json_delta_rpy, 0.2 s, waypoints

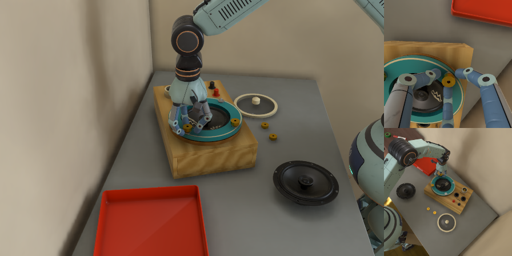R 551 160 134, 0 0 -100, 100 2 0, 30, tips 0 -23 147, 20 12 147, -20 11 146. Base. Camera 318 918 688, 23 -78 -58, -96 -28 1

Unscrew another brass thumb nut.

{"arm": {"position": {"x": 0.7, "y": 0.2, "z": 0.0}, "rotation": {"roll": 0.1, "pitch": -0.2, "yaw": -29.0}, "grip": 0.22, "thumb": {"thumb_x": 0.0, "thumb_y": 0.5, "thumb_z": 0.0}, "index": {"index_x": -0.1, "index_y": -0.1, "index_z": -0.1}, "middle": {"middle_x": -0.1, "middle_y": -0.4, "middle_z": 0.0}}, "base": {"forward": 0.0, "left": -0.1, "turn_left": 0.0}}
